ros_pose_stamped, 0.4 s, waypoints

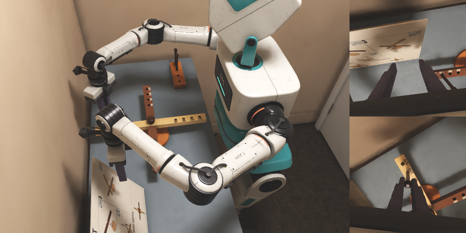R 576 -109 193, 0 0 -100, -62 -79 0, 17. L 521 200 240, 0 0 -100, -2 -100 0, 56. Base. Camera 439 789 1143, -10 -66 -75, -99 16 0
right_pose: {position: {x: 0.5757, y: -0.1093, z: 0.1929}, orientation: {x: -0.945, y: 0.327, z: -0.001, w: 0.000}}
right_gripper: {position: 0.0166}
left_pose: {position: {x: 0.5215, y: 0.2002, z: 0.2403}, orientation: {x: 1.000, y: -0.009, z: -0.001, w: 0.001}}
left_gripper: {position: 0.0564}
base: {forward: 0.0000, left: 0.0000, turn_left: 0.000}

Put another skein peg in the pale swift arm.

right_pose: {position: {x: 0.5757, y: -0.1093, z: 0.1939}, orientation: {x: -0.945, y: 0.327, z: -0.001, w: 0.000}}
right_gripper: {position: 0.0328}
base: {forward: -0.0001, left: 0.0000, turn_left: 0.000}
